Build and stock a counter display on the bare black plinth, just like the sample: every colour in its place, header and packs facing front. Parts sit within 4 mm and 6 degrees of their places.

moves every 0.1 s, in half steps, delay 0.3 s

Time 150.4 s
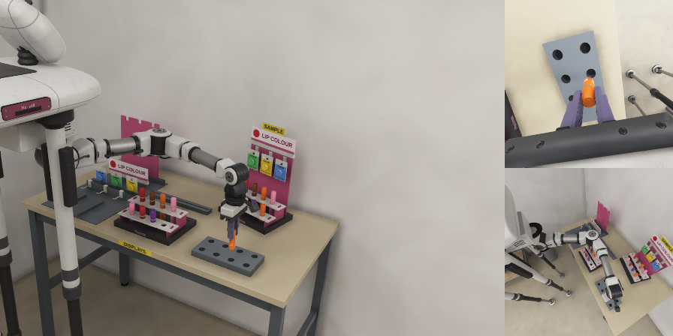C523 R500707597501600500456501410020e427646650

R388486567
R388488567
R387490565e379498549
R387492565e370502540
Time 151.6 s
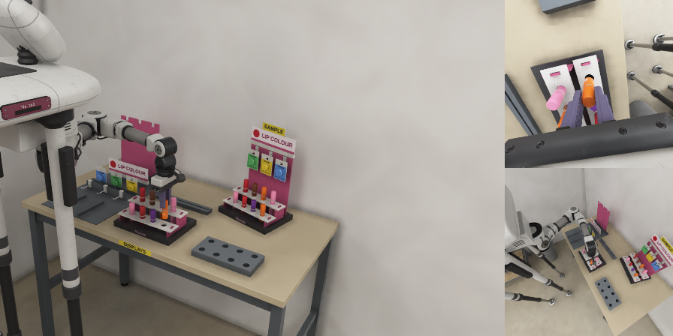C523 R438705633501600500456501410020e360645680

hold
R502506499
R502512499
R502516499
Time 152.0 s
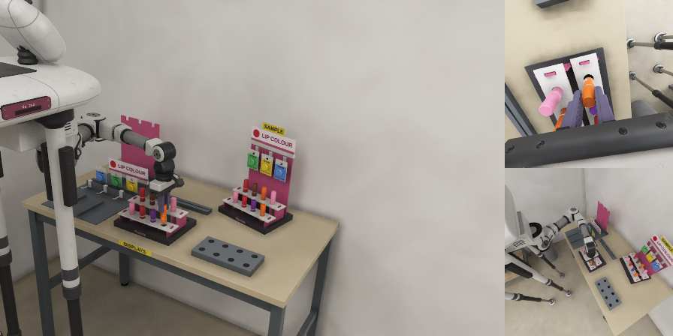C523 R437708633500600501456501410020e359647680

R500518500
R500526500
R501532502498500501500
R500530500
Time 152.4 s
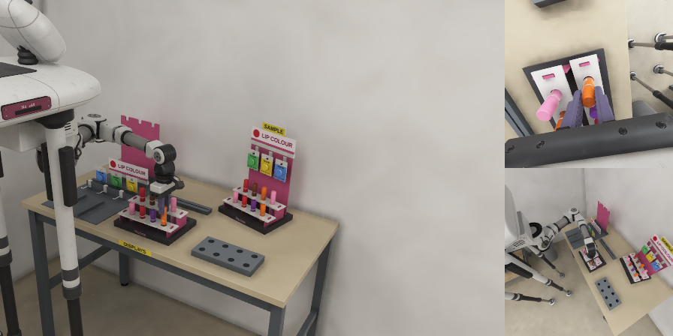C523 R437711633500600500456501410020e360648680

R500522500
R500512500
hold
R500500500
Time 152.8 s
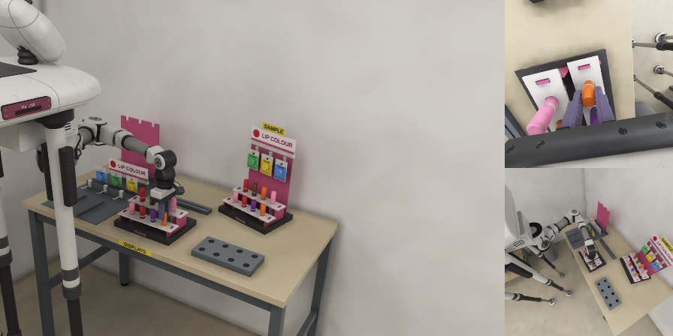C523 R437717633500600500456500410020e360651680

hold
R500500500500500500512
hold
hold
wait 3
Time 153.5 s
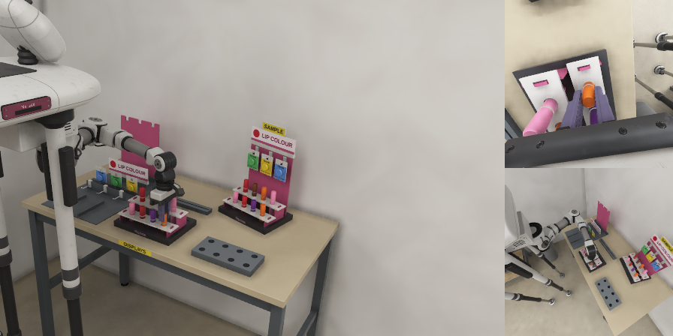C523 R438718633500600500456500410020e360651680

R500496500
R500476500e500492500
R499452503e498480501
R494430514501500502500e486470503
R486420531502500504500
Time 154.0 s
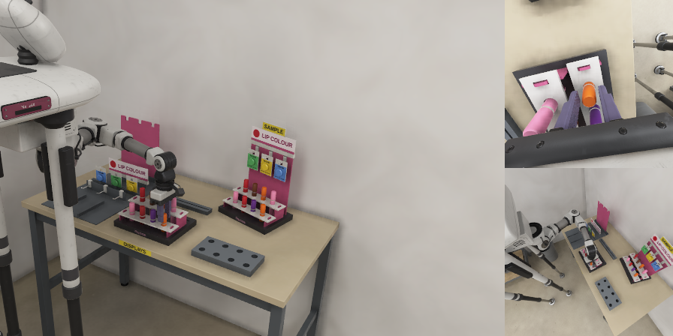C523 R438717633500600500456500410032e360651680

R473422563503500505500
R461434588504500507500
R454442605504500507500
R454450610504500507503
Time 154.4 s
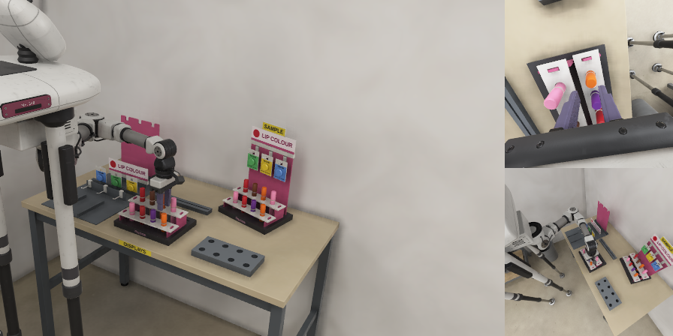C523 R436704637499600500456500410032e357645680

R453454613504500509500
R453454613504500509500
R453454613504500509500e456458484
R453454613504500509500e463432478
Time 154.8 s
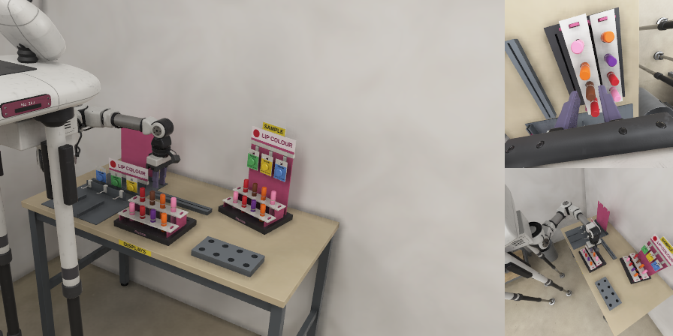C523 R427692657494600503456500410032e343637678

R454454614506500508500e471432478
R454452614505500506500e480452483
R454456614504500507500e491474491
R456456613504500509500
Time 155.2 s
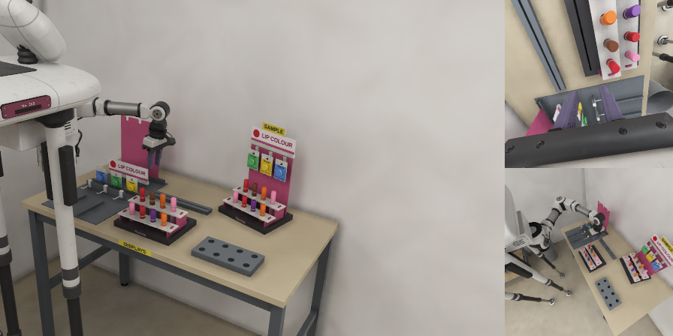C523 R417682680488599505456499410035e334627674

R456456613506500508500
R454458614506500508500
R454458614506500508500
R454458614506500508500
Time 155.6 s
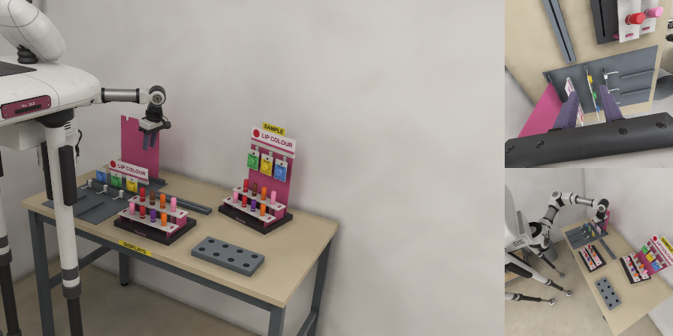C523 R409673701484598507456499410035e331620672

R454460614506500508500
R453462617506500508500
R453464617506500508500
R455470612504500509500
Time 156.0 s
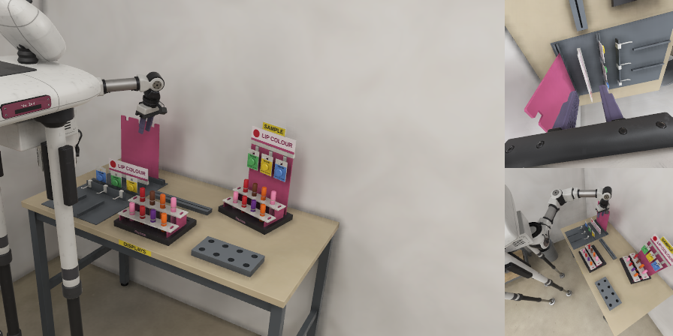C523 R397663728478597511456500410035e335616672

R462484595506502508500
R472502574505502506500
R483524546504500504500
R495536521
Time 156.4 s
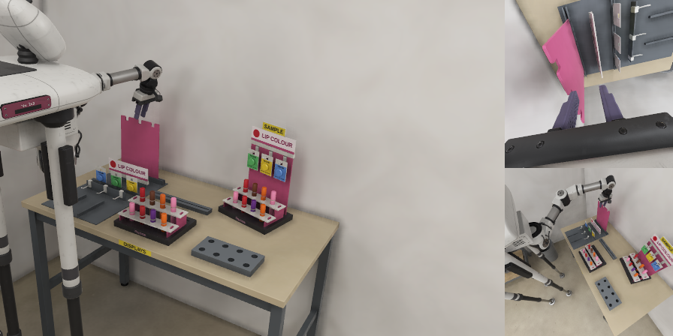C523 R387655752473595513456500410035e347615675

R501528506
hold
hold
hold
